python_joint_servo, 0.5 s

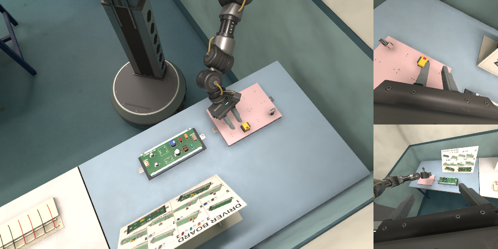R joints 154 17 -122 144 -5 -17 -26, 333 48 613, 28 78 -56, 92 -39 -9, 110. L joints -12 52 -10 93 -7 -62 -84, 406 651 94, 35 59 -73, 86 -51 0, 30. Torso joints 922. Camera 787 626 1037, -33 -16 -93, -26 96 -7
right.servo_j([2.691, 0.305, -2.127, 2.511, -0.092, -0.291, -0.461])
right.gripper.move(0.110)
left.servo_j([-0.212, 0.910, -0.175, 1.619, -0.129, -1.079, -1.473])
left.gripper.move(0.030)
torso.move(0.922)

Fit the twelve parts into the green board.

right.servo_j([2.693, 0.306, -2.127, 2.510, -0.092, -0.289, -0.460])
left.servo_j([-0.159, 0.802, -0.027, 1.521, -0.142, -1.302, -1.395])
